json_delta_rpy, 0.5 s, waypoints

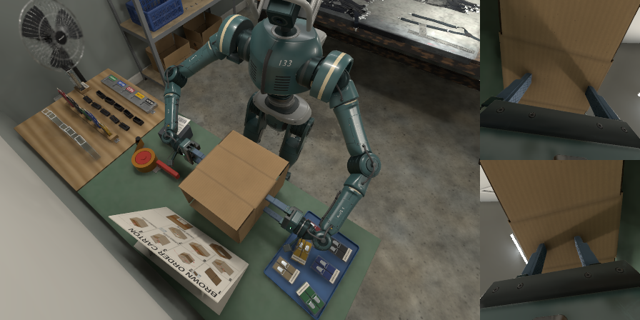R 482 -40 1021, 1 100 -1, 0 -1 -100, 56. L 485 252 1023, -1 -100 1, 0 1 100, 105. Base. Camera 777 374 1830, -41 -33 -85, -60 80 -3

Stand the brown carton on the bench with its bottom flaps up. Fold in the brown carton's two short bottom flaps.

{"right": {"position": {"x": -0.5, "y": 2.2, "z": 0.6}, "rotation": {"roll": 0.5, "pitch": 0.0, "yaw": 0.2}}, "left": {"position": {"x": -0.3, "y": -3.6, "z": 1.0}, "rotation": {"roll": -0.4, "pitch": -0.1, "yaw": -0.1}}, "base": {"forward": 3.7, "left": 3.3, "turn_left": 0.1}}
